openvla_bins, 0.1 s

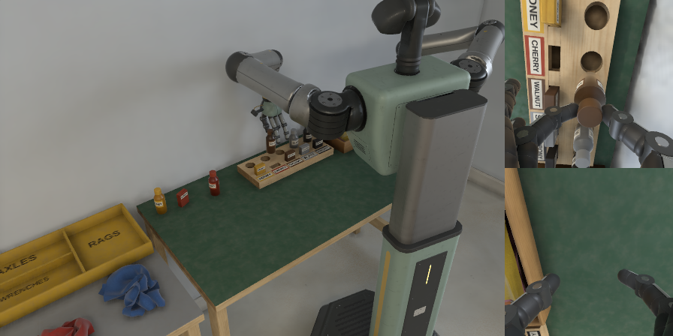R 600 -197 1871, 6 82 57, 57 44 -69, 61, tips 0 -40 145, 23 101 131, 0 39 147, -23 103 129. L 76 -153 1846, 4 82 57, -60 -44 67, 20, tips 0 21 144, 23 -78 145, 0 -17 146, -23 -78 145. Base. Camera 1083, -6 -82 -57

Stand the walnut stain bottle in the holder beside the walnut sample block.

128 128 128 128 128 128 125 128 128 128 128 128 128 128 128 128 128 128 128 135 125 133 128 128 129 10 128 128 128 128 128 128 128 128 128 128 128 128 128 128 128
